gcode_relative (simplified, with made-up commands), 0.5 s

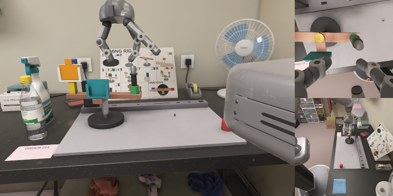R 624 158 267, -1 -3 -100, -52 -85 3, 48, tips 0 -37 176, 30 123 158, 0 35 178, -30 125 157. Camera -33 357 330, 87 -39 -30, -42 -91 -2

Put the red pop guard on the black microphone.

G91 G1 X-61.5 Y-93.6 Z-25.3 A0.1 B0.2 C-1.1 S48.9
M100 (index) 0.0 0.5 -0.9
